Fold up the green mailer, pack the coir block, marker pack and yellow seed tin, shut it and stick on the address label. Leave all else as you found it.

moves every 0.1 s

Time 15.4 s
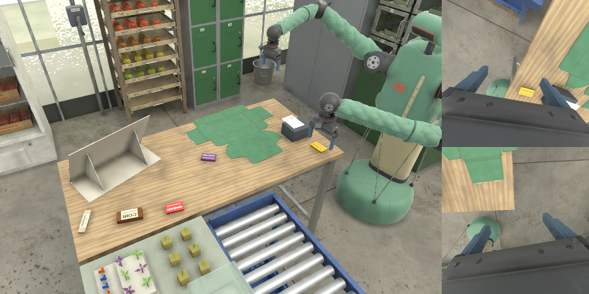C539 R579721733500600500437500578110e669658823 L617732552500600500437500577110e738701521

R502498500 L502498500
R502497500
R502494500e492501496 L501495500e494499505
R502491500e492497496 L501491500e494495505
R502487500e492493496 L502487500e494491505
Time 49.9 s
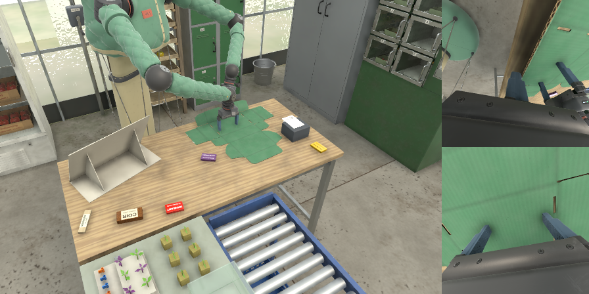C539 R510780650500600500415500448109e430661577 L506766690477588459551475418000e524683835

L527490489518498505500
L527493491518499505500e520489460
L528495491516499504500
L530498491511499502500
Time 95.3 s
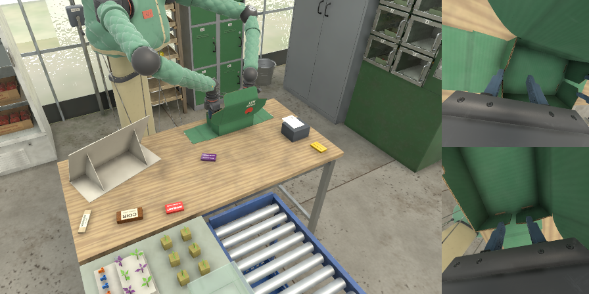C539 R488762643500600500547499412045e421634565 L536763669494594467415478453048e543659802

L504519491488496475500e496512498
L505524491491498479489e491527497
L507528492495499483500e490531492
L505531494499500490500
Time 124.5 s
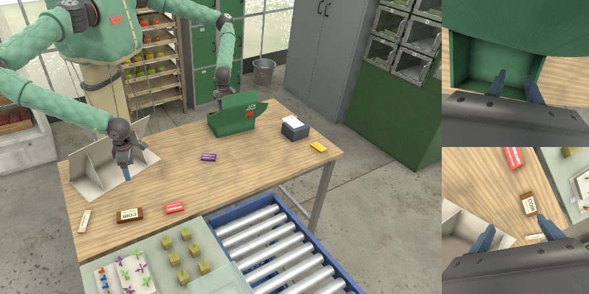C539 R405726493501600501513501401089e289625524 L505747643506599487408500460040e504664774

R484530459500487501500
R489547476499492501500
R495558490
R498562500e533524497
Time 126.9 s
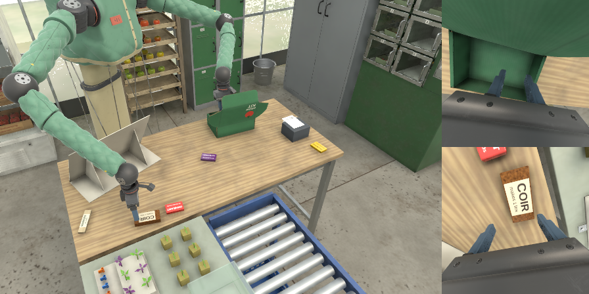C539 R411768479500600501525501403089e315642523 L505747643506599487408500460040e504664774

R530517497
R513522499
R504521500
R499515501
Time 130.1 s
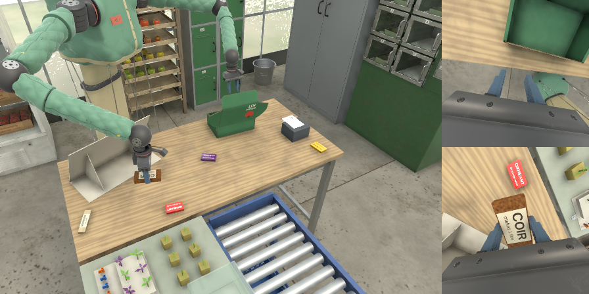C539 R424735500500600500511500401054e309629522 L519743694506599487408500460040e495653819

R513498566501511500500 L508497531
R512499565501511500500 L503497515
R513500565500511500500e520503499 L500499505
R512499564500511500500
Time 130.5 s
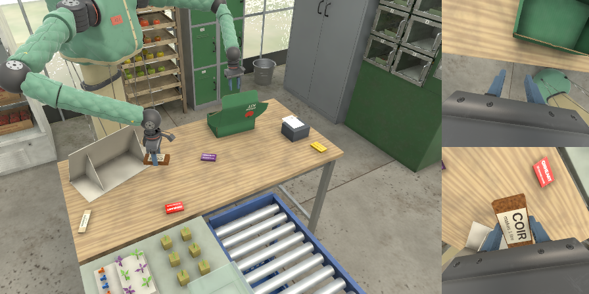C539 R428735524500600500497500400054e311630521 L521742700506599487408500460040e493651826

R513498566501511500500 L499499501
R512498565501511500500
R512498565500511500500e532508501
R512498566500511500500e534507501
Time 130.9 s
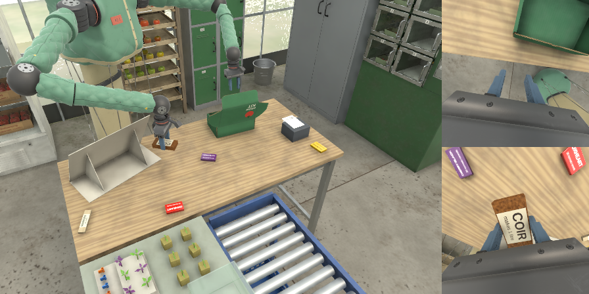C539 R435735554500600500479500402054e320632521 L521742700506599487408500460040e492650826

R512498565500511500500e537508502
R512499565500512500500e541512504
R512499564500512500500e544513506
R512499566501511500500e545513507
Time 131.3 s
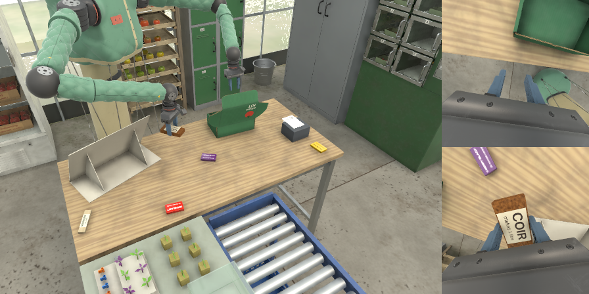C539 R440735582500600500462499407054e334636523 L521743700506599487408500460040e493650826

R512498564501511500500e545515509
R512498565500511500500e549517512
R512499565500511499500e552516515
R514498564500511499500
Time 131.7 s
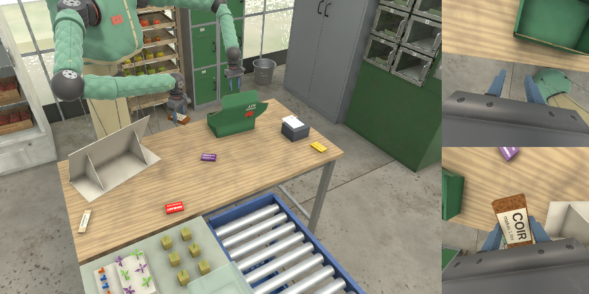C539 R445735609500600500448500415054e353641527 L521743700506599487408500460040e493650826

R518498562500512500500
R526498558501512500500e558519526
R535499552501512500500e558517529
R545498542500512500500e558514532
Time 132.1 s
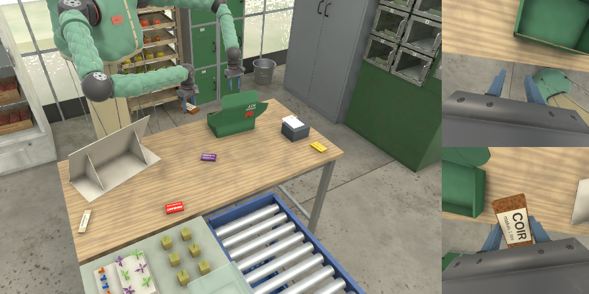C539 R456735630500600500435500424054e376649537 L521743700506599487408500460040e493650826

R552499534500512499500e554512533
R557499526500512499500e550511534
R559498522500512499500e547509535
R559498520500511499500e546507537
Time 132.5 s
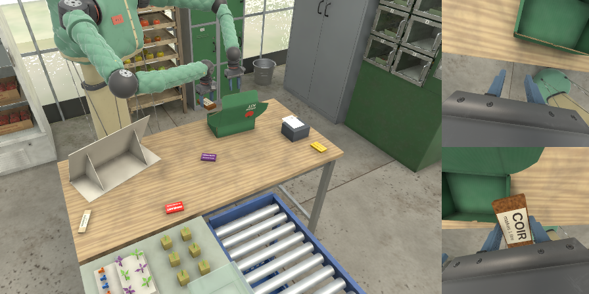C539 R483735643499600500422499438054e397652551 L521743700506599487408500460040e493650826

R561497521500511499500e546507540
R561498521500511499500e544508543
R560499520500511499500e542507545
R559502520500511499500e541507548
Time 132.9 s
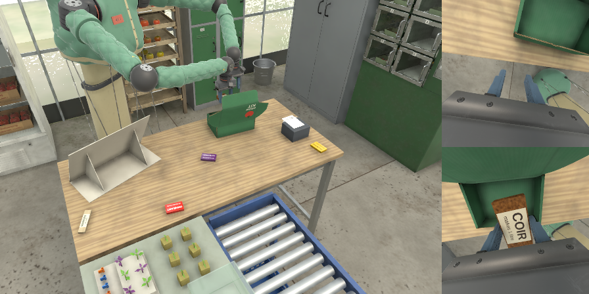C539 R509735653499600500413499451054e415654567 L521743700506599487408500460040e493650826

R556509519500510499500e537512550
R544525514500508499500e529519547
R530540509500506499500e520524542
R515541503
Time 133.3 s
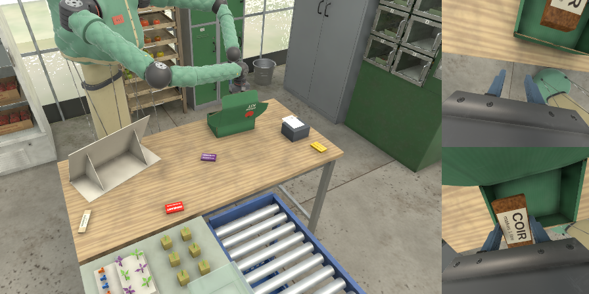C539 R527747659499600500408499461054e426660585 L521743700506599487408500460040e493650826

R504532499
R498517497
R497505498500500499500
hold
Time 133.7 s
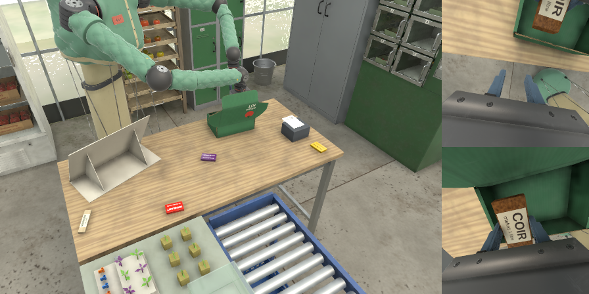C539 R527754659500600500408500461054e426665588 L521742700506599487408500460040e493650826

hold
hold
hold
R498499498
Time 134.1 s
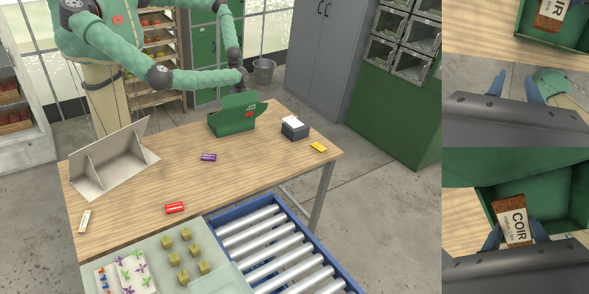C539 R527754659500600500408500461054e426665588 L521743700506599487408500460040e493650826

L497498498
R497498498
L498498499
hold
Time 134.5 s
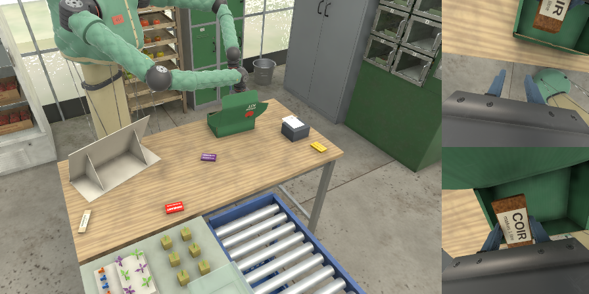C539 R527754658500600500408500461054e426665587 L521743700506599487408500460040e493650825

R499498500
R499503500
R499513500
R499525499e505515518
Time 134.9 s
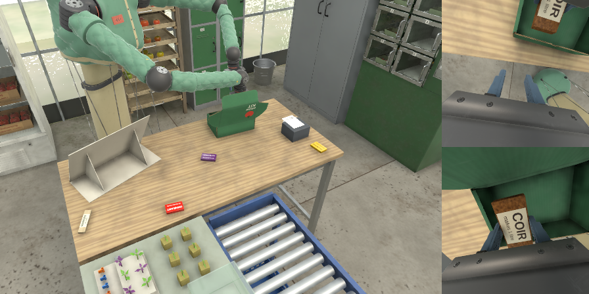C539 R527759658500600500408500461054e426667588 L521743700506599487408500460040e493650825

R500537499e504520522
R499540499e503524524
R499533500e503521523
R499521499e504514519
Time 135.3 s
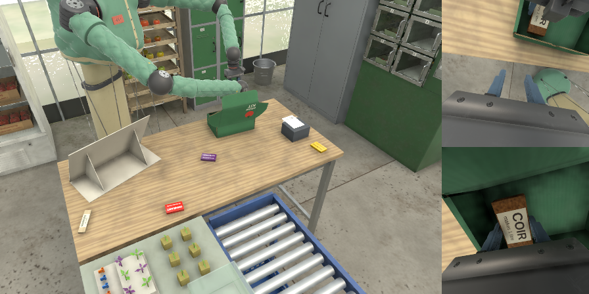C539 R527774658500600500408500462054e426674594 L521743700506599487408500460040e493650825

R498516500
R498512500
hold
R499500500500501500510
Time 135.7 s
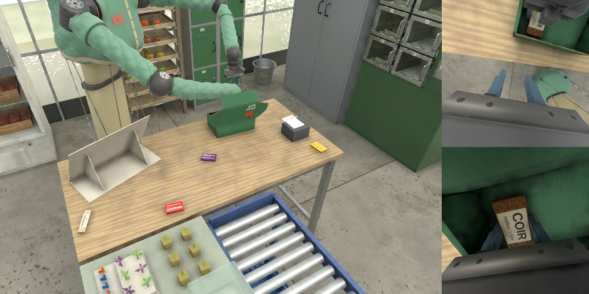C539 R527778658500600500408500461054e425677596 L521743700506599487408500460040e493650825

R499498499500501500508
hold
hold
hold
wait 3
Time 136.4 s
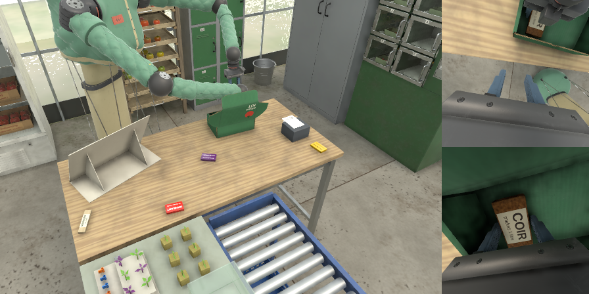C539 R527778658500600500407500462062e425677596 L521743700506599487408500460040e493650825

R498485500
R499470500
R499453499e508479493
R498441500e509472490
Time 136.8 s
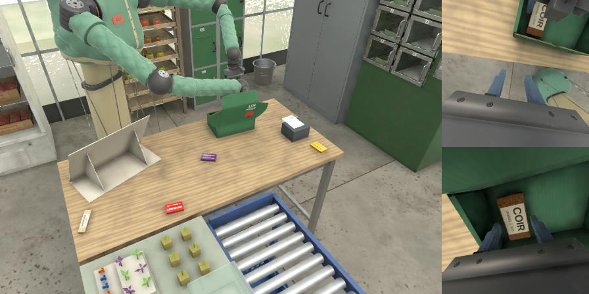C539 R527768658500600500407500462062e426671592 L521743700506599487408500460040e493650825

R499434499e507471489
R499432500e507472491
R499431500e508470493
R498434500e507472495
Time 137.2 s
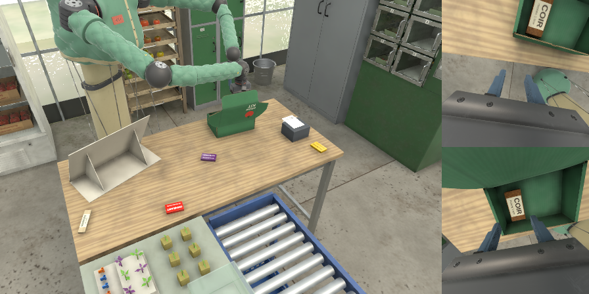C539 R527740658501600500407501462062e427658584 L521743700506599487408500460040e493650825

R499432500e507471496
R497433498e507470496
R493436494
R487441487
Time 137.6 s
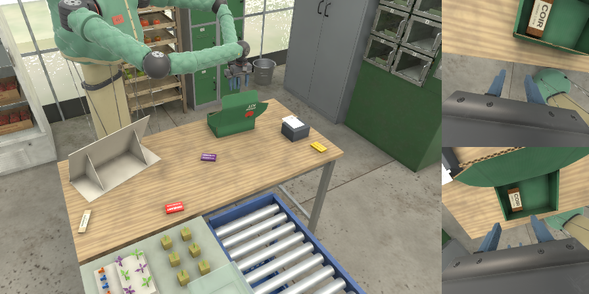C539 R526713657500600500407500462062e427644578 L521743700506599487408500460040e493650825

R474455474500501500500
R461472460500502501500e473488464
R455488453500502501500e465495460
R454496452500502500500e461500461
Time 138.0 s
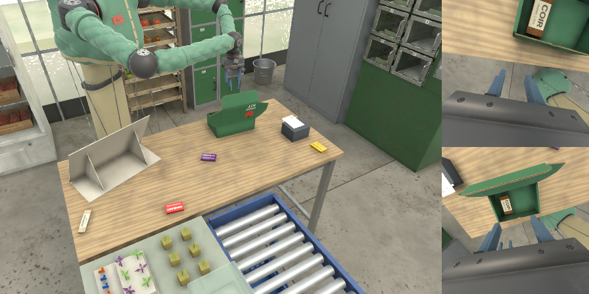C539 R513699643500600500407500464062e415637562 L521742700506599487408500460040e493650825

R453501452500503500500e457503462
R453500453500503501500e455502464
R454500453500502501500e455500467
R453500451500502501500e452499468
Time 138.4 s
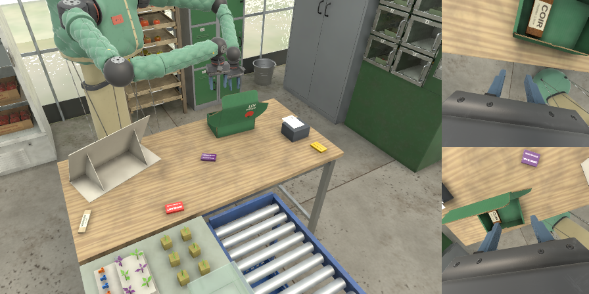C539 R494700623501600500406500467062e394637545 L521743700506599487408500460040e493650826

R454499453500502501500
R453499452500503500500
R453499452500503500500
R454499452e446497478
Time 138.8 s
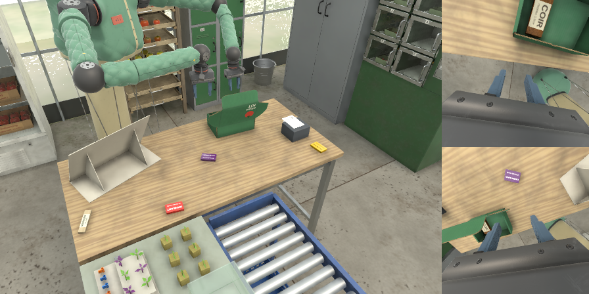C539 R477700605501600500404501470062e369636532 L521743700506599487408500460040e493650826

R454499453500502501500e447494481
R454499453500503501500e446495484
R453499452e443495486
R453499452500502500500e445494490
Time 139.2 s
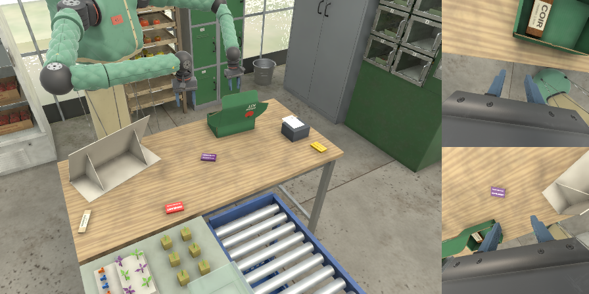C539 R456700582500600500403500474062e344633524 L521742700506599487408500460040e493650826

R453499453500502500500e443494492
R454499452500503500500e445493495
R454499453
R455499453500502501500
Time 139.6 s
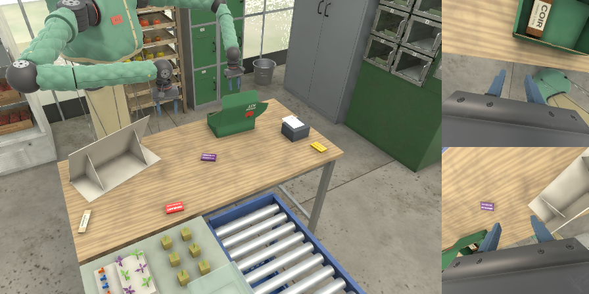C539 R437700562501600500403501477062e317629521 L520742700506599487408500460040e493650826

R454499452500503501500
R455498454499503500500
R454498453499502500500
R454499453500502500500
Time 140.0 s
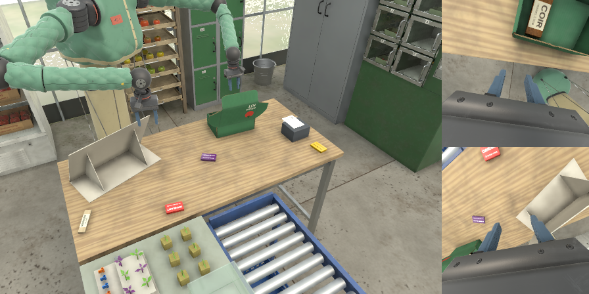C539 R417700542500600500402500480062e293626524 L520742699506599487408500460040e493650825

R455499454500503500500
R455498455
R454498454499502500500
R454498453499503500500
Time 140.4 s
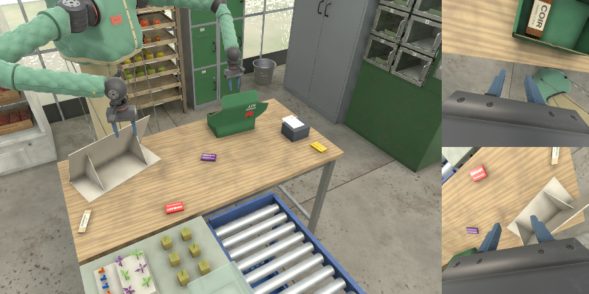C539 R401700524500600500401500483062e273622529 L520742699506599487408500460040e493650825

R455498454
R454498453500502501500
R454498454500503501500
R454498454
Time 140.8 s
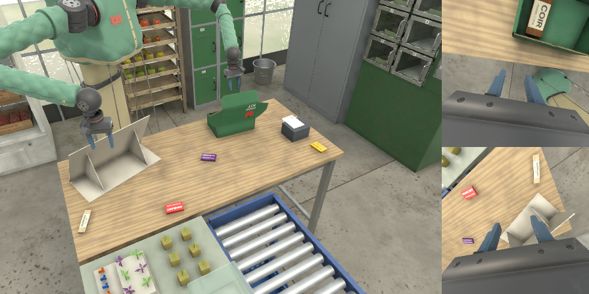C539 R380700502500600500401500487062e259618535 L520742699506599487408500460040e493650825

R454498454500502500500
R456500455499502500500e487500507 Le502502495
R458508457499503500500
R460520459
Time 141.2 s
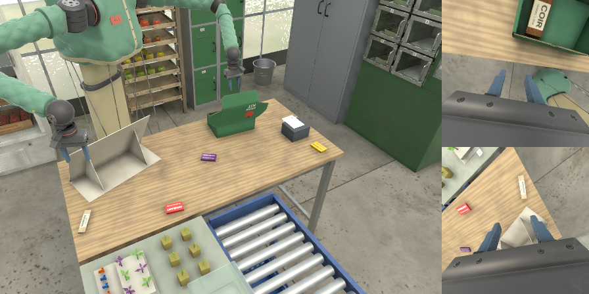C539 R361701482500600500400500491062e251616539 L520742699506599487408500460040e493650825

R470540471
R485555486
R495562497499501500500
R499565501
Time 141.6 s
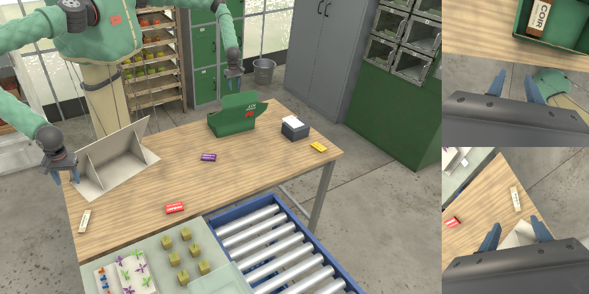C539 R353723473500600500400500492062e254618537 L520742699506599487408500460040e493650825

R500564502
R500562502
R499563502
R499559502
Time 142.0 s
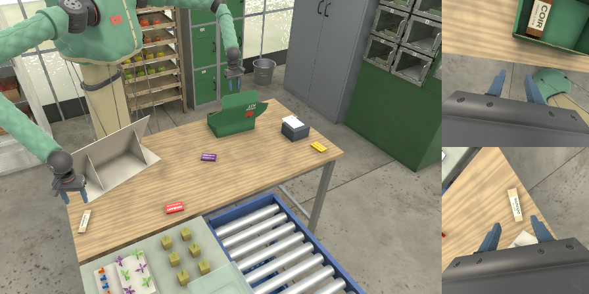C539 R353750473500600500400500492062e265624532 L520742699506599487408500460040e493650825

R499548502
R500532501e525514491
R500515501
R501502501
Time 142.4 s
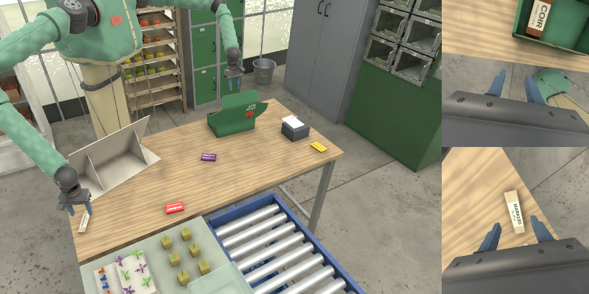C539 R353766473500600500400500492062e272629530 L520743699506599487408500460040e493651825

hold
hold
hold
hold
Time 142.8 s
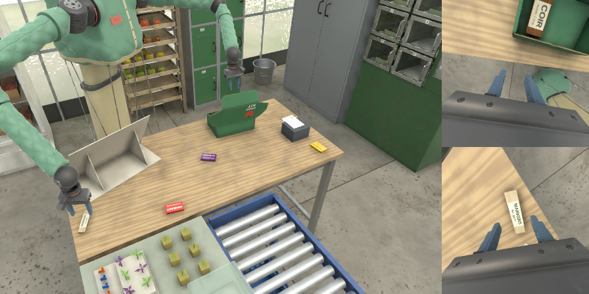C539 R353766474500600500400500492062e272629530 L520742700506599487408500460040e493651826

R500499502
R500498503 L501500502
hold
R500497502
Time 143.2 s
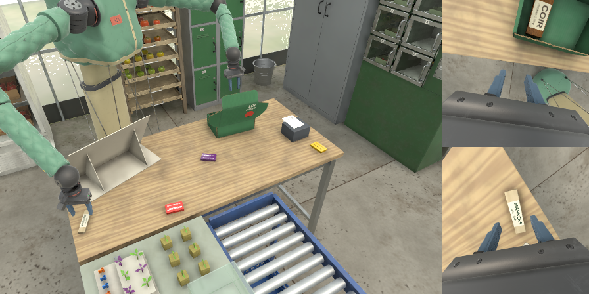C539 R353766474500600500400500492062e272629530 L521743700506599487408500460040e493651826

L499498502
hold
R499505501
R499518501
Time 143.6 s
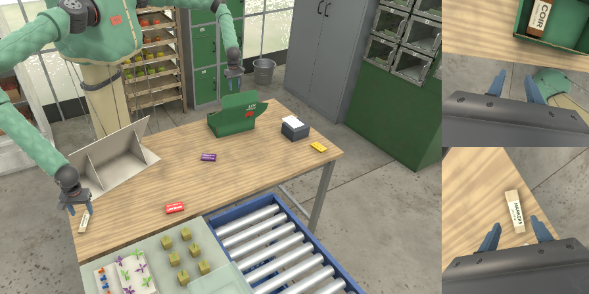C539 R353767474500600500400500492062e273630529 L521742700506599487408500460040e493650826

R499527501
R499529501
R498521501
R498509501
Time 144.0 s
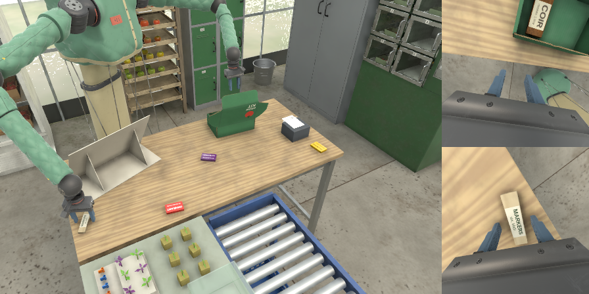C539 R353779474500600500400500492062e279635528 L521743700506599487408500460040e493651826

R499500502500500500500 L499499502
hold
R500497502500500500463
hold
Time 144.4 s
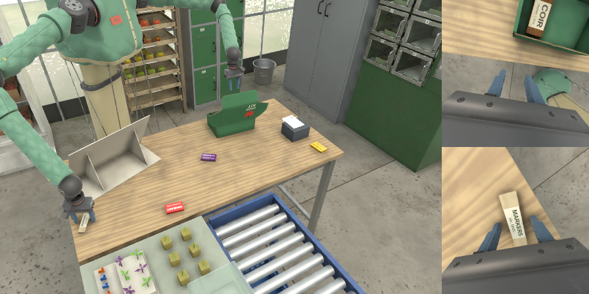C539 R353779474500600500400500492062e279635528 L521743700506599487408500460040e493651826

hold
hold
hold
R499498501
hold
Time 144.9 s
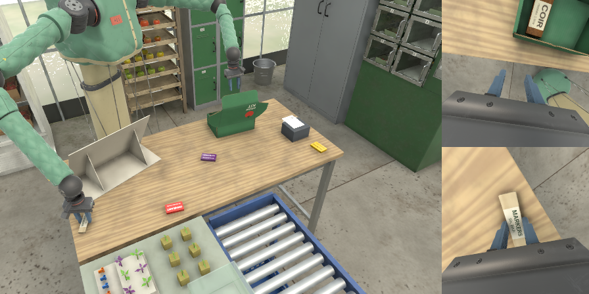C539 R353779474500600500400500492029e279635528 L521743700506599487408500460040e493651826

R499498501500500500495
hold
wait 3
R500484501
R500469501
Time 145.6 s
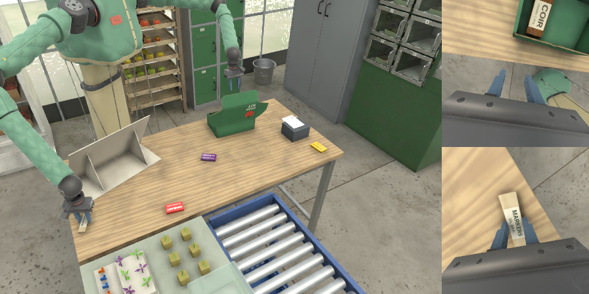C539 R353778474500600500400500492029e278634528 L521743700506599487408500460040e493651826

R499451501
R499439502
R500432502
R500432502
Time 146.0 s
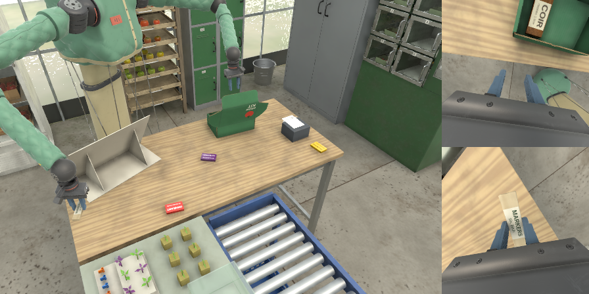C539 R353754474500600500400500492029e266625532 L521742700506599487408500460040e492650826

R499433501
R500433500
R500432501
R501434502
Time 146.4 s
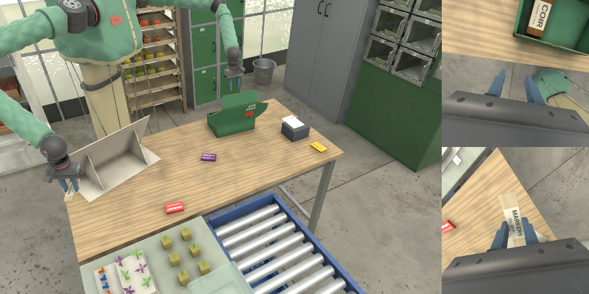C539 R353730474500600500400500492029e255619537 L521743700506599487408500460040e493651826

R504434507
R511439515500499500500
R524455528500498500500e503503498 Le502501495
R535473540500498500500
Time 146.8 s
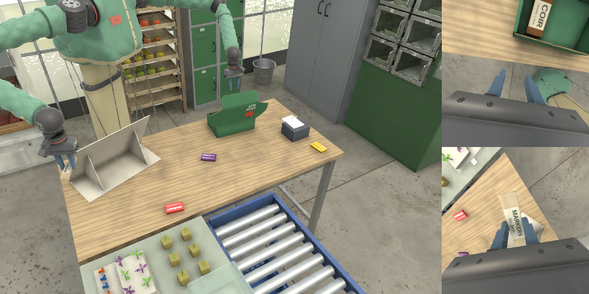C539 R357703480500600500400500491029e250616540 L521742700506599487408500460040e493650826

R545487549500498500500
R547496553500497500500
R545500552501497500500
R543498550501498500500
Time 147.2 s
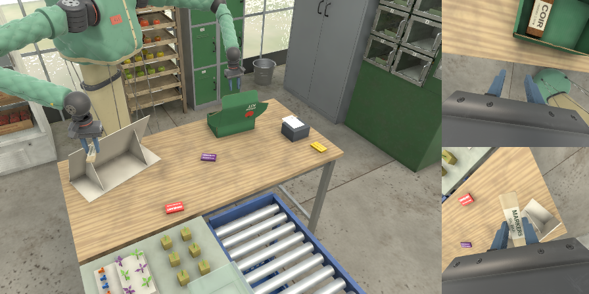C539 R376700500500600500401500488029e257618536 L521743700506599487408500460040e493650825

R543498551500498500500
R543498551500497500500
R544498552
R544498550500498499500e545510483
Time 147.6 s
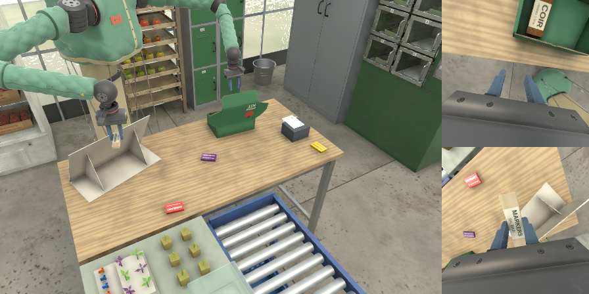C539 R395700521500600500401500484029e270621530 L521743700506599487408500460040e493650825

R545498551500497499500e548510484
R543498549500497500500e553510485
R542499551501497500500e555509486
R544498551500497500500e559510488 Le503501495
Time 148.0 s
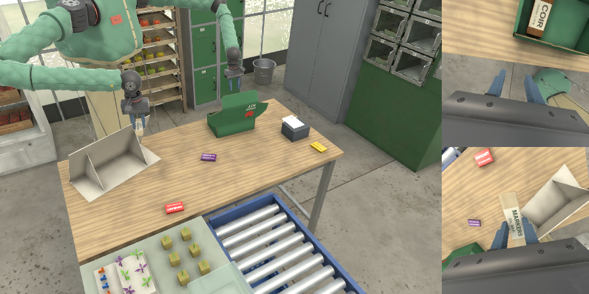C539 R414700542500600500402500480029e289625524 L521743700506599487408500460040e493651826

R544497550500498500500e560511490
R544498551500498500500e565512493
R544500551500497499500e566513496
R544498551500497499500e568510499
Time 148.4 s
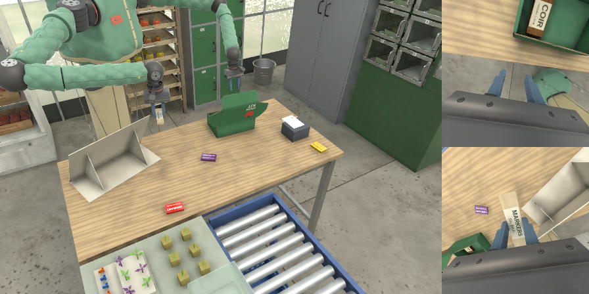C539 R432700563500600500403500477029e314629521 L521743700506599487408500460040e493650825

R543497550500498500500
R542498550500498500500
R543499551501497500500
R543499549500497499500e569508513
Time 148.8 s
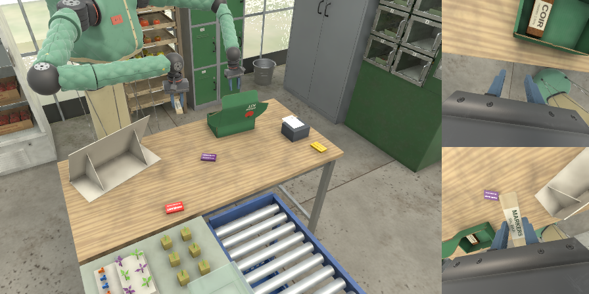C539 R449700581500600500403499474029e340633523 L521743700506599487408500460040e493650825

R544499550500497499500e571507517
R542498549e567508520
R542498549500498500500e567509524
R542498549500497499500e565507527
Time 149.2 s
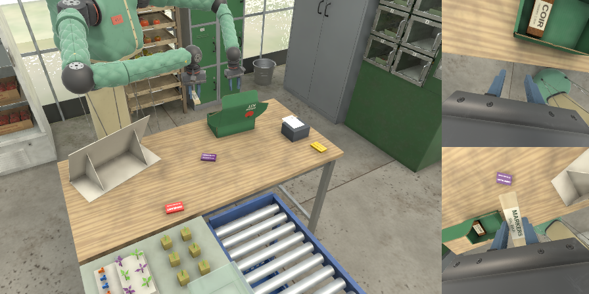C539 R470700604499600500405499470029e367635531 L521743700506599487408500460040e493650826

R543498550500497499500e564507530
R542498548500498499500e561506533
R543498549501498500500e559508536
R543498549501497499500e557506539
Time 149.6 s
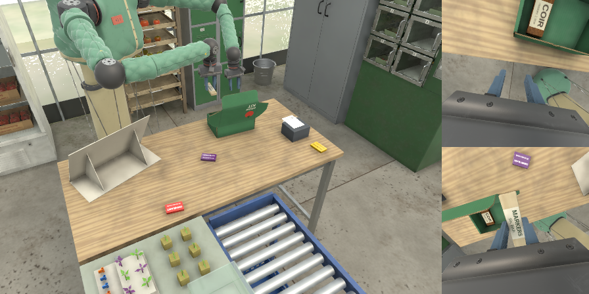C539 R489700626499600500406499467029e392637544 L521743700506599487408500460040e493650826

R542499548500497499500e555506542
R541500548500497499500e552507544
R539511545e548512546
R535525540500498499500e541516544
